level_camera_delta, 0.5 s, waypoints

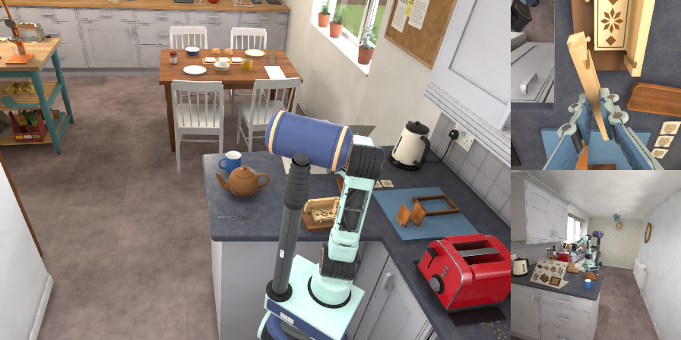R 457 965 1155, 23 97 8, -46 4 89, 13. Base. Camera 2020, 4 59 80, 100 -7 0

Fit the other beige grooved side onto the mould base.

R422526472504529497487 B499500500
